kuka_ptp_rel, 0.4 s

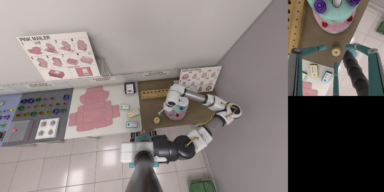R joints 81 64 -78 136 -90 97 75, 302 -200 211, -1 -2 -100, -100 7 1, 70, tips 0 -41 199, 36 20 199, -36 21 199. Torso joints 407. Base. Camera 47 -11 1110, 42 -1 -91, -3 -100 -1

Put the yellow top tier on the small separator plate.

PTP_REL {A1 -8.65, A2 -7.41, A3 -6.72, A4 0.63, A5 -14.05, A6 -4.47, A7 7.83}
GRIP(70.1)
